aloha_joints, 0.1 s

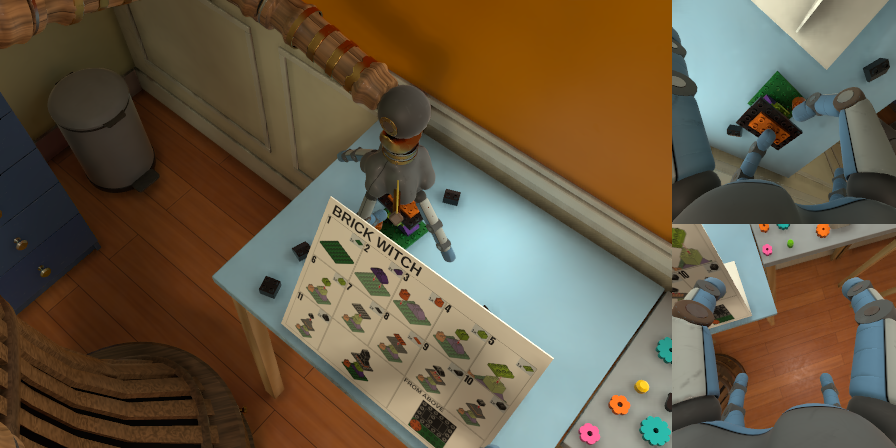R joints 26 16 0 122 19 -112 101, 645 -417 236, 49 9 -87, -36 -89 -29, 195, tips 0 -110 179, 109 0 179, 0 109 179, -109 0 179. L joints 40 72 -103 91 72 -78 82, 697 178 95, -1 0 -100, -89 -46 1, 42, tips 0 29 163, 146 0 158, 0 -32 169, -146 0 158. Torso joints 424. Base. Camera 460 -469 1198, 10 50 -86, 97 -22 -2
[0.698, 1.263, -1.793, 1.582, 1.256, -1.367, 1.433, 0.21, 0.000, 0.029, 0.163, 0.146, 0.000, 0.158, 0.000, -0.032, 0.169, -0.146, 0.000, 0.158, 0.447, 0.280, -0.002, 2.133, 0.324, -1.960, 1.766, 1.00, 0.000, -0.110, 0.179, 0.109, 0.000, 0.179, 0.000, 0.109, 0.179, -0.109, 0.000, 0.179, 0.424, 0.000, 0.000, 0.000]

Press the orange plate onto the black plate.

[0.697, 1.264, -1.788, 1.579, 1.266, -1.373, 1.427, 0.24, 0.000, 0.029, 0.163, 0.146, 0.000, 0.158, 0.000, -0.038, 0.170, -0.146, 0.000, 0.158, 0.447, 0.280, -0.002, 2.133, 0.324, -1.960, 1.766, 1.00, 0.000, -0.110, 0.179, 0.109, 0.000, 0.179, 0.000, 0.109, 0.179, -0.109, 0.000, 0.179, 0.425, 0.000, 0.000, 0.000]
